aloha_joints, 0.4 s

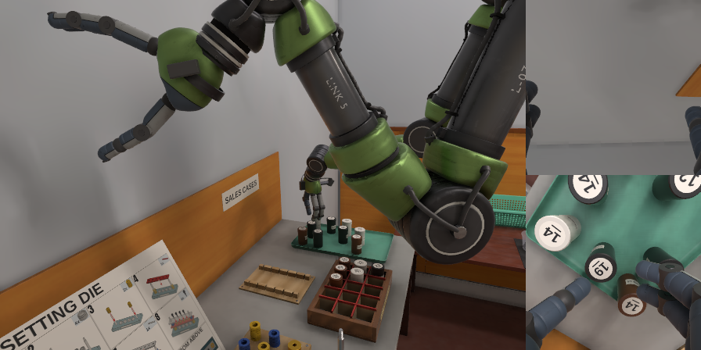R joints 14 16 64 -26 -48 -138, 585 -385 103, -1 0 -100, -71 70 1, 40, tips 0 -29 145, 12 28 146, -12 28 146. L joints 27 14 138 0 -108 0, 559 468 601, 88 46 -13, -11 -6 -99, 126, tips 0 75 145, 12 -74 147, -12 -74 147. Torso joints 813. Base. Camera 201 748 604, 44 -86 -28, -90 -44 -6
[0.477, 0.238, 2.400, -0.004, -1.891, 0.004, 1.00, 0.000, 0.075, 0.145, 0.012, -0.074, 0.147, -0.012, -0.074, 0.147, 0.247, 0.277, 1.122, -0.454, -0.837, -2.404, 0.32, 0.000, -0.029, 0.145, 0.012, 0.028, 0.146, -0.012, 0.028, 0.146, 0.813, 0.000, 0.000, 0.000]

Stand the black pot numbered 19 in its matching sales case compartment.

[0.477, 0.237, 2.401, -0.004, -1.892, 0.004, 1.00, 0.000, 0.075, 0.145, 0.012, -0.074, 0.147, -0.012, -0.074, 0.147, 0.266, 0.317, 1.040, -0.468, -0.787, -2.391, 0.32, 0.000, -0.029, 0.145, 0.012, 0.027, 0.146, -0.012, 0.027, 0.146, 0.813, 0.000, 0.000, 0.000]
